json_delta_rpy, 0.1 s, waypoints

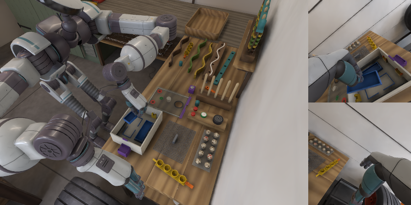R 750 -485 283, -1 0 -100, 100 0 -1, 119, tips 21 -14 152, 30 130 154, 6 130 155. L 605 -149 129, -6 5 -100, -100 3 6, 0, tips 22 -50 153, 25 -67 155, 9 -56 79. Base. Camera 930 -586 880, -29 56 -78, 90 44 -2

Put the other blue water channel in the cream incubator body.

{"right": {"position": {"x": 0.2, "y": 0.6, "z": 1.1}, "rotation": {"roll": 0.3, "pitch": -0.5, "yaw": -0.1}, "thumb": {"thumb_x": -0.1, "thumb_y": 0.0, "thumb_z": 0.0}}, "left": {"position": {"x": -9.7, "y": -25.5, "z": -72.1}, "rotation": {"roll": 0.7, "pitch": 0.4, "yaw": 13.4}, "thumb": {"thumb_x": 2.5, "thumb_y": -13.1, "thumb_z": -4.3}, "index": {"index_x": 1.7, "index_y": 12.2, "index_z": -4.4}, "middle": {"middle_x": 0.0, "middle_y": -0.1, "middle_z": 0.0}}, "base": {"forward": -0.1, "left": -0.4, "turn_left": 0.0}}
